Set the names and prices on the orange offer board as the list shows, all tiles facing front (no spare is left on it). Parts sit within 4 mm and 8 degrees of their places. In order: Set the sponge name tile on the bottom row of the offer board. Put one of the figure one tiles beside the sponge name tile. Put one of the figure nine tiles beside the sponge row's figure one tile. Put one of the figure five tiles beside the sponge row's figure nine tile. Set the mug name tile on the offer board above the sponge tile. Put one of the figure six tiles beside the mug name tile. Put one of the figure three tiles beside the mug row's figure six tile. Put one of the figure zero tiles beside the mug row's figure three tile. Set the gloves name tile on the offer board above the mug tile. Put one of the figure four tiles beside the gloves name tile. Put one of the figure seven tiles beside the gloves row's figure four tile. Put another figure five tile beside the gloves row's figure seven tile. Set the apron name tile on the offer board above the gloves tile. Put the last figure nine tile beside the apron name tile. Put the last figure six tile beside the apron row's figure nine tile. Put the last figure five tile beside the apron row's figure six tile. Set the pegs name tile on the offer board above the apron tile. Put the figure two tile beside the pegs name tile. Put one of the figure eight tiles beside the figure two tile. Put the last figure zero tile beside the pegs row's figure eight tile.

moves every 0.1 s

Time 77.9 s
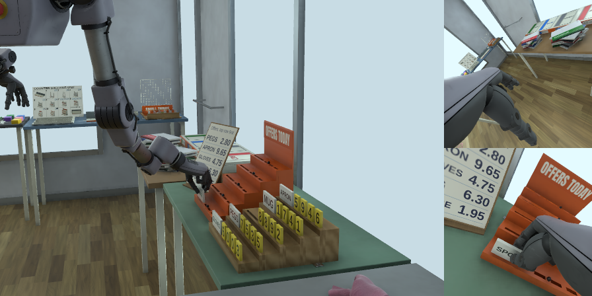C511 R479620684516597520595480522006t515534624i521555626m505555625r488543556l472540551e423540603 L290549755500600500476500403096t515512623i526395624m505394625r484394622l460398603e282525654

R500498500t500495499i501511500m500507499r500499503l500499502
R500493500t500492500i501511499m500509500r500498506l500499504
R500487499t500495501i501508500r500498508l501498505
R501481497t500499501l500499505
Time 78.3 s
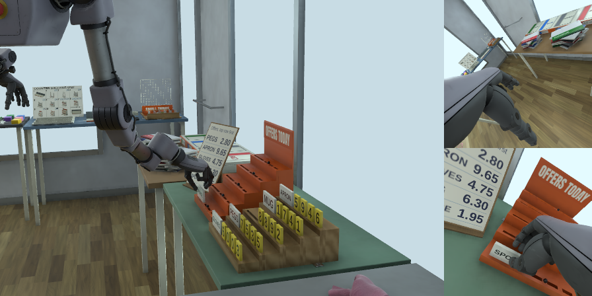C511 R479616684516597520595480522022t515528624i522565625m505564625r489540562l473538556e422540600 L290549755500600500476500403096t515512623i526395624m505394625r484394622l460398603e282525655

R504478493r500499504l500499504
R511483484i500499500r500500503l500500503
R519490474
R525493465499500499500
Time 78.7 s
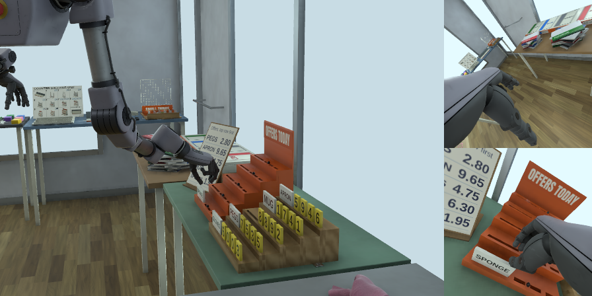C511 R485609675516597519595480523020t515529625i522564626m505564625r489540566l473538559e423542591 L290549755500600500476500403096t515512623i526395624m505394625r484394622l460398603e282525655

R528495460498500499500
R530495456498500500500
R530494457498500500500
R530494457497500499500
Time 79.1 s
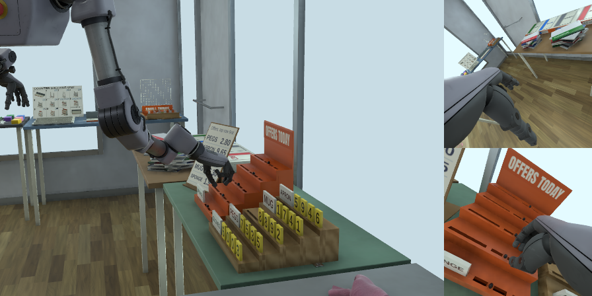C511 R498607656516597516595480523020t515529625i522564626m505564625r489540566l473538559e432540574 L290549755500600500476500403096t515512623i526395624m505394625r484394622l460398603e282525655

R530494457496500499500
R530494457496500499500
R531494456497501499500
R530495458497501499500
